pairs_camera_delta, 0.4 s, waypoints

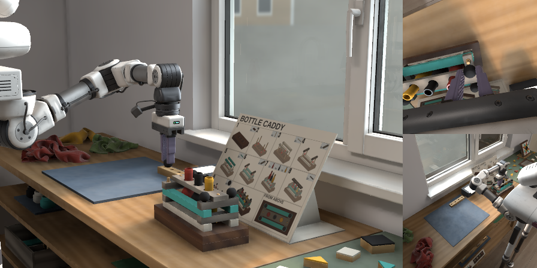R -91 65 1630, 0 98 19, -47 -17 87, 23. Base. Camera 538, 0 -98 -18

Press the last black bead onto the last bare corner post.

position x=+1 y=+11 z=+0 rotation rx=-0.6 ry=+0.3 rz=+0.4 grip=-23 | base forward=+0 left=+0 turn_left=+0.0
